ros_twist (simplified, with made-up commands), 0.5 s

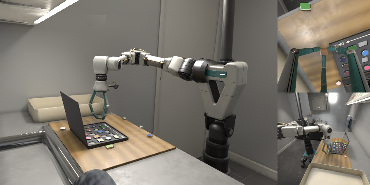R 516 -396 886, 0 0 -100, 77 64 0, 25, tips 0 -20 199, 16 10 199, -16 9 199. Base. Camera 968 600 1228, -57 -80 -18, -82 57 4

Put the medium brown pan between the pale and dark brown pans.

twist: {linear: {x: 0.134, y: 0.182, z: 0.004}, angular: {x: -0.02, y: -0.01, z: 0.39}}
gripper: {position: 0.009}
thumb: {thumb_x: 0.000, thumb_y: 0.000, thumb_z: 0.000}
index: {index_x: 0.000, index_y: 0.000, index_z: 0.000}
middle: {middle_x: 0.000, middle_y: 0.000, middle_z: 0.000}
cmd_vel: {linear: {x: 0.000, y: 0.000}, angular: {z: 0.000}}
